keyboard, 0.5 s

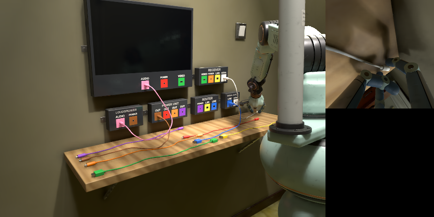R 570 361 1465, 24 82 52, 33 -57 75, 34, tips 0 28 103, 20 11 146, -20 11 146. Base. Camera 1171, 0 22 98, 100 1 0

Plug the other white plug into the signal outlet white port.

> x28 index -25 -14 -12 middle 25 -13 -12
